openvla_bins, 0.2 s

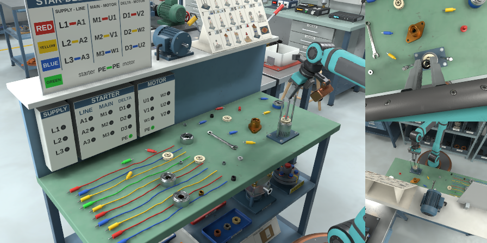R 453 -114 1471, -29 63 72, 76 -30 57, 17. Base. Camera 811, 2 -87 -48

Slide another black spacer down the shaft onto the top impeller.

128 144 137 128 128 128 25 128 128 128
